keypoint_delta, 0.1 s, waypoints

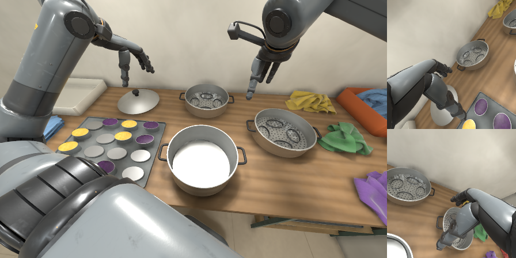R 192 220 370, 0 100 0, 49 0 87, 96, tips 17 -13 122, 29 106 123, 6 107 125, -18 107 121. L -197 223 446, 0 100 0, -49 0 -87, 96, tips 17 13 122, 29 -106 123, 6 -107 125, -18 -107 121. Base. Camera 501, 0 76 65, 100 0 0

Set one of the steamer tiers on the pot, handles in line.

R499500499501501501501500501 L499500499499500501499499501 B516499402
